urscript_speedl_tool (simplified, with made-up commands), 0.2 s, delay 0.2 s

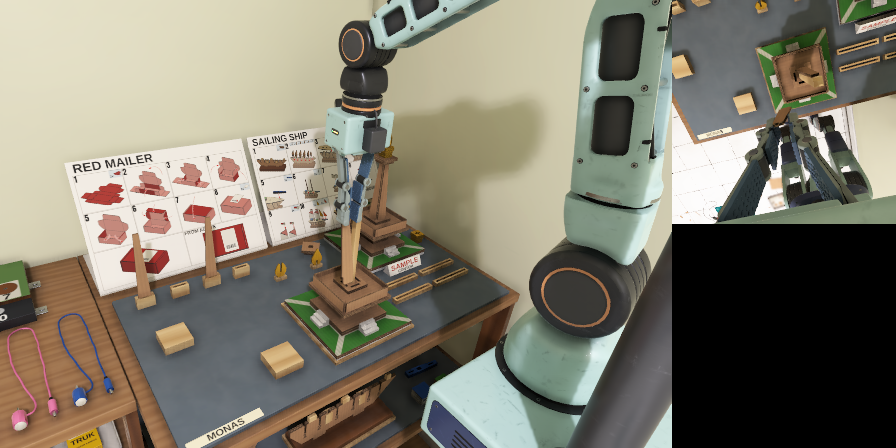R 53 370 727, -1 100 1, 81 0 59, 15. Base. Camera 674, 4 48 88, 100 -8 0

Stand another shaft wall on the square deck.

speedl(in_tool([0.075, 0.129, 0.055, -0.01, 0.36, 0.00]), a=5)
rq_move(234)
set_base([0.000, 0.000, 0.00])
